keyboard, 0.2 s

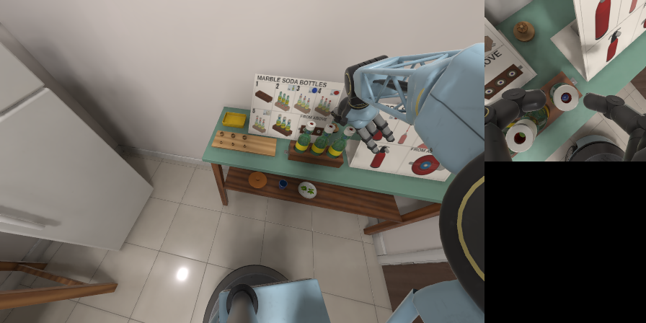R 441 463 481, 44 87 24, 58 -7 -81, 47, tips 0 -36 158, 30 124 157, 0 34 160, -30 120 162. Base. Head 83 55. Camera 676, 0 82 57, 100 0 0

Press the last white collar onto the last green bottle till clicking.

> a5 r26 s11 ring 0 2 -1
